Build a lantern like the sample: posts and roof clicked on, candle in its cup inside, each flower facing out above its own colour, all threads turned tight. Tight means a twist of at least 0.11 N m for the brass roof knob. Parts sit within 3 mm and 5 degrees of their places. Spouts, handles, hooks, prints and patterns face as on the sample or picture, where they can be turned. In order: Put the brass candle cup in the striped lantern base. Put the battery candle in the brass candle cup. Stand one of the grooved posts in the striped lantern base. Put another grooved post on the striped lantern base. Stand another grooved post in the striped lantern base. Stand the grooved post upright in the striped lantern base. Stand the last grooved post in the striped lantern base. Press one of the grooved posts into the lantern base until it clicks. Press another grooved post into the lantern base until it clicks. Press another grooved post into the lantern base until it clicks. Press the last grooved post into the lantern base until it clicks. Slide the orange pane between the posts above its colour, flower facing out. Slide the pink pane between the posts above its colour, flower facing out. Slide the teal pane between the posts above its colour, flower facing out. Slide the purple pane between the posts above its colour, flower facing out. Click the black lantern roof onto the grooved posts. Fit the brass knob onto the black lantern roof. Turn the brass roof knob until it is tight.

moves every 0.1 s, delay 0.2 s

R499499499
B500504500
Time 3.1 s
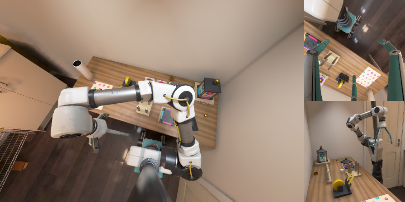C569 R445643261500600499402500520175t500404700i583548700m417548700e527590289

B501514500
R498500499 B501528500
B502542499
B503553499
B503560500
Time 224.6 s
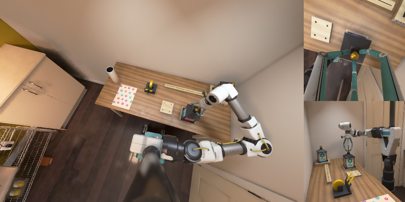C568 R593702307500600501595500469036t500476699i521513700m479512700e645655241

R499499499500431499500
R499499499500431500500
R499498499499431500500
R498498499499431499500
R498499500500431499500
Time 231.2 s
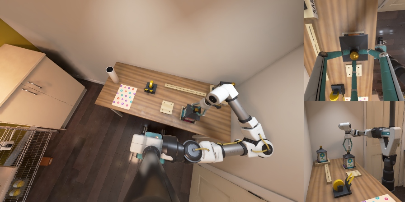C568 R593703307500600501436501423035t500476699i520512699m479512700e645654240

R499499499500431499500
R498499499500432499500
R498499499500432499500
R498499499500431499500
R499499500499431499500
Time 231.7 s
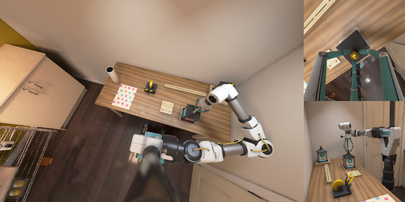C568 R593703307500600501528501404036t500475699i521512699m479512700e645654240

R499499499499431499500
R499498500499431500500
R498498499500431500500
R498499499500432500500e501496492
R498499499500432500500
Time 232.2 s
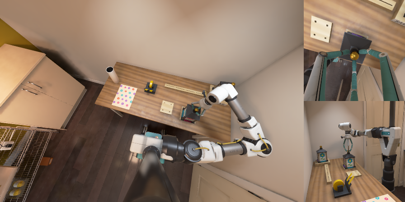C568 R593703307500600500595500470036t500475699i521512699m479512700e645655241

R499499499500432499500
R499498499500431499500
R499499499500431499500
R498499499500431499500
R498499500500431499500
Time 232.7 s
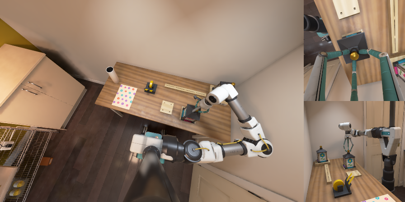C568 R593703307500600501579499562036t500475699i521512699m479512700e645655240

R498499500499431499500
R499499499499431499500
R499498499499431500500
R499498499500443500500
R498498499500464500500
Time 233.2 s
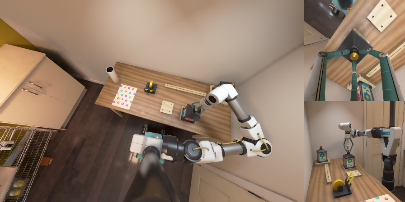C568 R593703307500600501493499600036t500475699i521512699m479512700e645656241

hold
hold
hold
hold
Rt500502500i498498500m503499500
